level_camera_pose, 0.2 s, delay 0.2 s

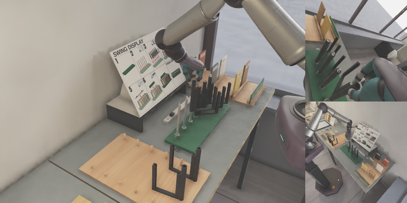R 179 551 1041, 9 100 2, 98 -9 15, 3, tips 16 34 124, 16 59 125, 7 45 63, -10 43 56, -22 42 51. Base. Camera 773, 1 53 85, 100 -1 0
R545638510509600502598491515003t500500500i500500500m500500500r500500500l500500500 B500500500

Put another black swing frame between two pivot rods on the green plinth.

R545651510509600502598491515000t501513496i503486495
